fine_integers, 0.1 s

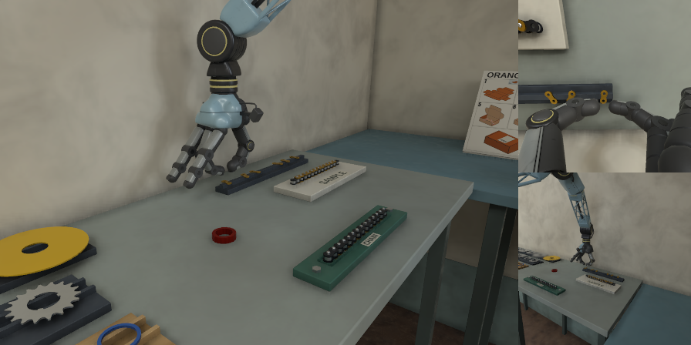R 826 -23 908, 0 0 -100, 0 100 0, 13, tips 0 -20 158, 30 124 157, 0 17 160, -30 122 159. Camera 221 524 1159, 65 -70 -30, -74 -68 0
82556,-2343,90796,-7,31386,66,1307,0,-1961,15767,3034,12436,15707,0,1677,16029,-3034,12217,15929

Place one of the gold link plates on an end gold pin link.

82572,-2341,90078,404,31384,65,1309,0,-1890,15722,3034,12454,15760,0,1736,16021,-3034,12487,15635
